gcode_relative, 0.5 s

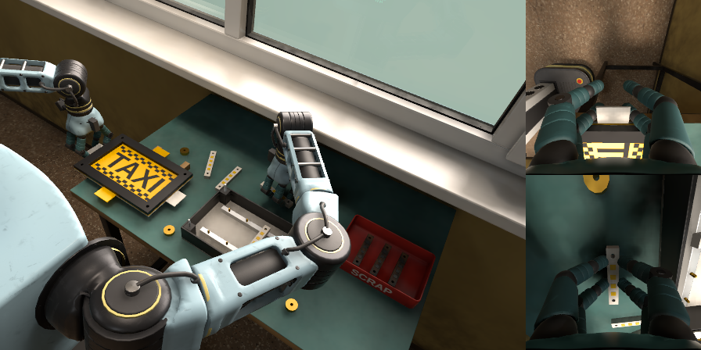R 565 -177 27, 0 0 -100, -99 17 0, 10, tips 19 -13 130, 19 13 130, -19 13 130, -19 -13 130. L 395 318 13, 0 0 -100, 100 2 0, 25, tips 19 20 131, 19 -20 131, -19 -21 131, -19 21 131. Base. Camera -11 -420 731, 62 32 -72, 55 -83 10

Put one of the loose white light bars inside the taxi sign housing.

T1 G91 G1 X-38.4 Y5.5 Z56.0 A0.1 B0.2 C-18.6 S0.0
T2 G91 G1 X0.0 Y0.0 Z0.0 A0.0 B0.0 C0.0 S25.1
